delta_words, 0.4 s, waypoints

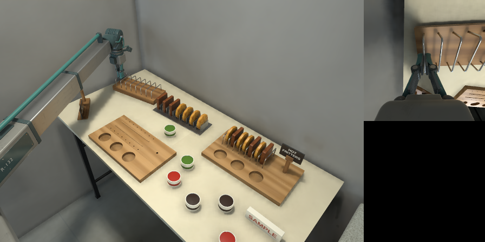R -340 784 1310, 0 100 0, 86 0 -52, 3. Base. Camera 1636, 0 65 76, 100 0 0

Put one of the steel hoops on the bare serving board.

R right 1 up 51 near 3 close 2 B500500500
